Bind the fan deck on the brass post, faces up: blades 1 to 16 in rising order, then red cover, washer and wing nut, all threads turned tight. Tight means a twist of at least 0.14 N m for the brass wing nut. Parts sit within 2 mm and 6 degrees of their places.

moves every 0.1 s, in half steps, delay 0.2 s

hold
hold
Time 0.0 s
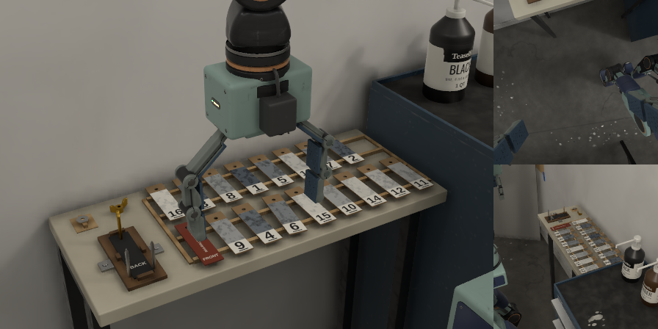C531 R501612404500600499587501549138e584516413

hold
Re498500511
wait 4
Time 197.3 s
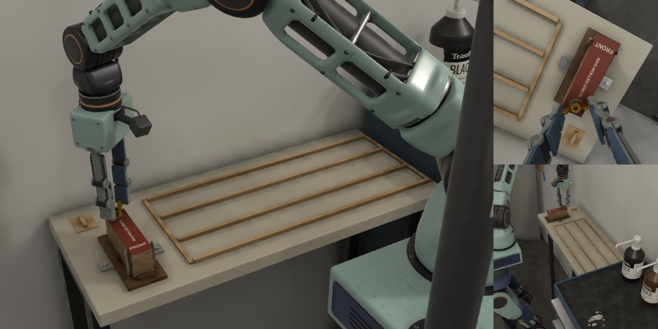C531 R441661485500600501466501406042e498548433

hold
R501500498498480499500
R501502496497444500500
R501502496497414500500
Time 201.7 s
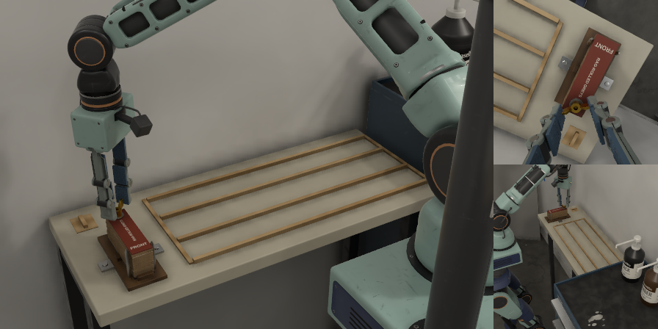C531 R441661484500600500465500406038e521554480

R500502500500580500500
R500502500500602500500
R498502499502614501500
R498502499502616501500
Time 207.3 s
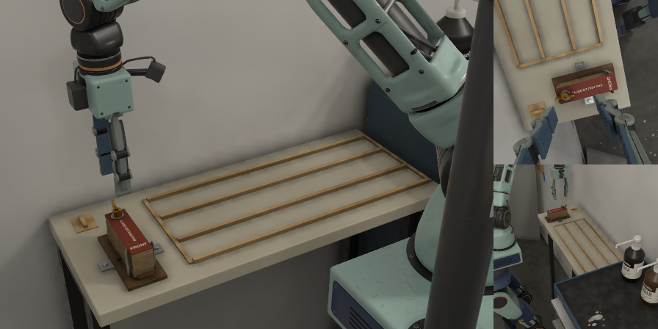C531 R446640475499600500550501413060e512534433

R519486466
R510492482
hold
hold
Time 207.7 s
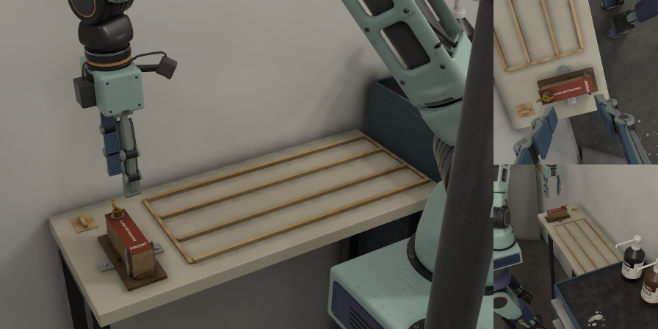C531 R450638469500600500550501413060e518529428

hold
hold
hold
hold
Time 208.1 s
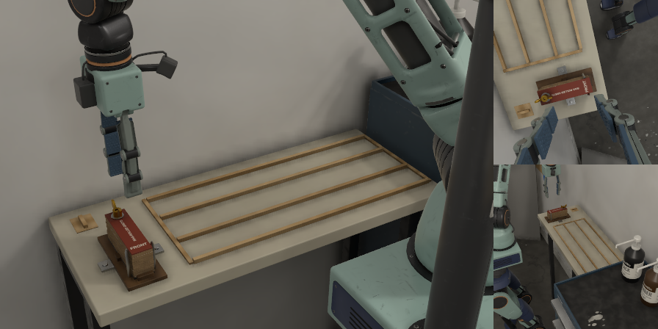C531 R450638469500600500550500413060e517529429

hold
hold
hold
hold
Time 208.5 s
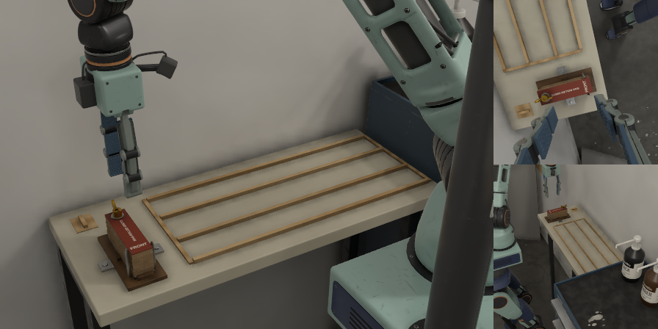C531 R450638469500600500550500413060e517529429

hold
hold
hold
hold
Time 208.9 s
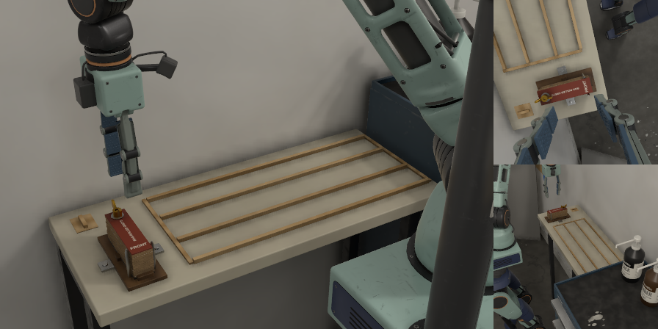C531 R450638469500600500550500413060e517529429

done
